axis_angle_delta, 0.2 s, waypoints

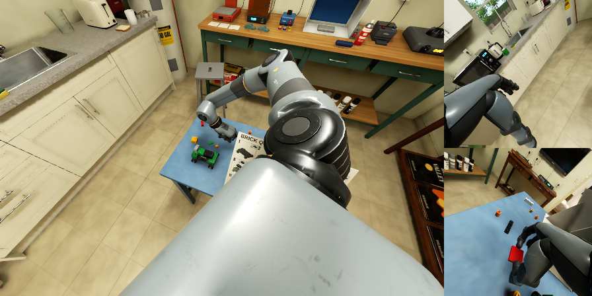R 408 -422 50, 1 0 -100, -87 -49 -1, 14, tips 17 24 108, 26 66 109, 6 44 68, -13 40 60. L 433 471 413, 1 0 -100, -100 0 -1, 96, tips 17 13 122, 29 -106 123, 6 -107 125, -18 -107 121. Base. Head -46 58. Camera 97 -50 718, 37 -39 -85, -72 -69 0

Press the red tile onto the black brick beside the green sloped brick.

right position: 0.1 2.6 1.2; rotation: 0.00 0.00 1.00 14.0; gripper: 0.0; thumb: 0.1 0.8 -0.3; index: -0.1 -0.9 -0.4; middle: 0.0 0.0 -0.2; ring: 0.0 0.1 -0.2
left position: 0.0 0.0 0.0
base: 0.0 0.0 0.0
